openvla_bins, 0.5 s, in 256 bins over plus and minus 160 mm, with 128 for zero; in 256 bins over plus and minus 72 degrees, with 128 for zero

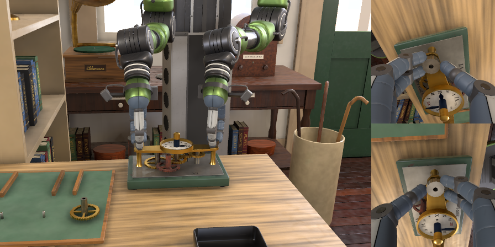R -112 41 944, -1 95 33, -15 -32 93, 21, tips 0 -17 146, 12 18 147, -12 23 146. L 69 37 965, -2 95 32, -22 31 -93, 19, tips 0 18 146, 12 -18 147, -12 -18 147. Base. Camera 441, 2 -95 -32

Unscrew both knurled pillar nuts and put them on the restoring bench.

130 128 129 130 53 103 4 128 133 127 128 124 127 128 125 127 129 128 128 130 54 103 3 128 119 125 128 132 126 128 132 126 128 128 128
